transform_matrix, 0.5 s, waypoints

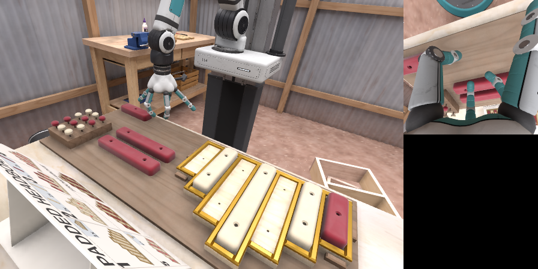R 412 -70 104, 0 1 -100, 94 34 0, 65, tips 0 -41 147, 113 -37 129, 24 33 146, -24 33 146, -113 -36 129. Base. Camera 961 424 474, -73 -41 -54, -54 84 9
matrix: -0.344 0.939 -0.001 0.412 0.939 0.344 0.006 -0.070 0.006 0.001 -1.000 0.104; gripper: 0.065; thumb: 0.000 -0.041 0.147; index: 0.113 -0.037 0.129; middle: 0.024 0.033 0.146; ring: -0.024 0.033 0.146; little: -0.113 -0.036 0.129
base: 0.000 0.000 0.000

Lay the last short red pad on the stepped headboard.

matrix: -0.009 1.000 0.002 0.393 1.000 0.009 -0.005 -0.250 -0.005 0.002 -1.000 0.087; gripper: 0.066; index: 0.112 -0.036 0.130; middle: 0.024 0.032 0.146; little: -0.112 -0.037 0.129
